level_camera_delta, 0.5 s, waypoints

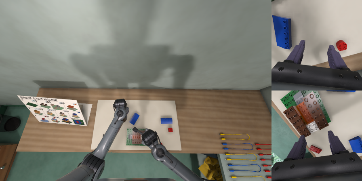R 71 832 -21, -1 100 0, 33 1 94, 60. L -102 894 179, 0 100 0, -85 0 52, 62. Base. Head 0 68. Camera 1765, 0 93 37, 100 0 0

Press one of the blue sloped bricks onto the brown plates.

R601528570500572499534 L533497478 B500500500 E500500
